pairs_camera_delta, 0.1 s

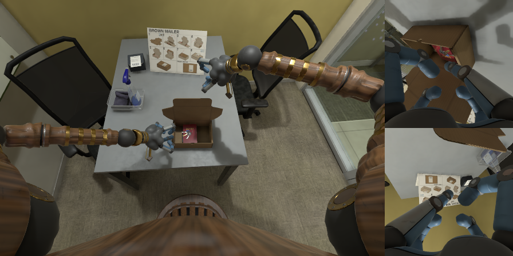R 78 -248 857, -42 -3 91, -74 -57 -36, 14, tips 0 0 179, 34 0 132, 0 34 132, -34 0 132. L -119 50 990, 61 2 79, -61 65 45, 15, tips 0 0 179, 35 0 132, 0 -34 132, -34 0 132. Base. Head 0 62. Camera 1006, 0 -47 -88

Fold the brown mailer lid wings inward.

R: position x=-41 y=-18 z=+16 rotation rx=-4.1 ry=+2.0 rz=+3.2 grip=+1 thumb thumb_x=+0 thumb_y=+0 thumb_z=+0 index index_x=+0 index_y=+0 index_z=+0 middle middle_x=+0 middle_y=+0 middle_z=+0 ring ring_x=+0 ring_y=+0 ring_z=+1 | L: position x=+0 y=+0 z=+0 rotation rx=+0.0 ry=+0.1 rz=+0.0 grip=-1 index index_x=+0 index_y=+0 index_z=+0 middle middle_x=+0 middle_y=+0 middle_z=+0 ring ring_x=+0 ring_y=+0 ring_z=+0 | base forward=+0 left=+0 turn_left=+0.0
